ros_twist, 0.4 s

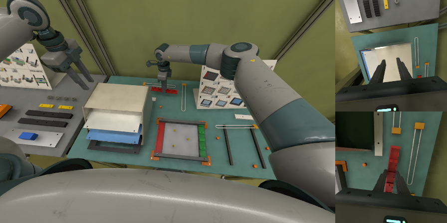R 672 87 63, 0 0 -100, 100 -9 0, 30. L 477 420 266, 0 0 -100, 100 0 0, 40. Base. Head 6 57. Camera 126 11 636, 53 5 -84, 10 -100 0

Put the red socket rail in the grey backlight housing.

right_twist: {linear: {x: -0.200, y: -0.073, z: 0.015}, angular: {x: -0.04, y: 0.03, z: -1.01}}
right_gripper: {position: 0.022}
left_twist: {linear: {x: 0.000, y: -0.001, z: 0.000}, angular: {x: 0.00, y: 0.00, z: 0.00}}
left_gripper: {position: 0.040}
cmd_vel: {linear: {x: 0.000, y: 0.000}, angular: {z: 0.000}}
head: {pan: 0.00, tilt: 0.00}
